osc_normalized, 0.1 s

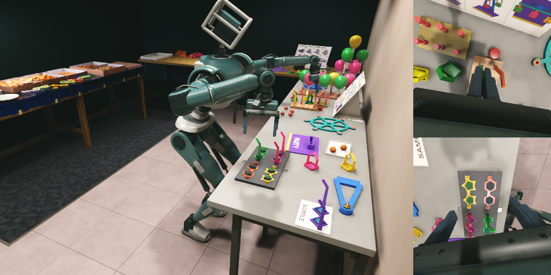R 356 -386 920, 0 0 -100, -97 -24 0, 100. L 467 659 834, 25 1 -97, 6 -100 0, 5. Base. Camera 594 -1356 1349, -39 82 -42, 90 43 1

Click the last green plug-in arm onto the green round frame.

[0.000, 0.000, 0.000, 0.000, 0.000, 0.000, -0.81, -0.013, -0.061, 0.131, 0.000, 0.000, 0.000, 1.00, 0.000, 0.000, 0.000]
